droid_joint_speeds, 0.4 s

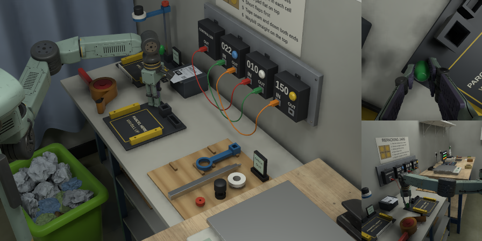R joints -38 103 96 79 76 87 36, 820 -24 34, 1 0 -100, -97 -23 0, 24. Torso joints 609. Camera -364 -1208 1165, 60 54 -60, 64 -77 -6

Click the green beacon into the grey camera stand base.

[0.00, -0.03, 0.03, 0.00, 0.02, -0.03, 0.00, 0.88, -0.001]
